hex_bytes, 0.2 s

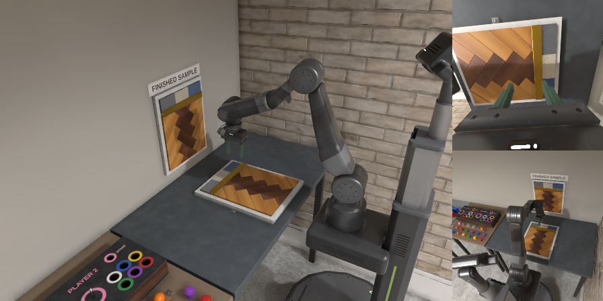R 3 773 1345, 0 100 0, -84 0 55, 60. Base. Camera 946, -2 49 87, 100 5 0

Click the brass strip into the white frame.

done
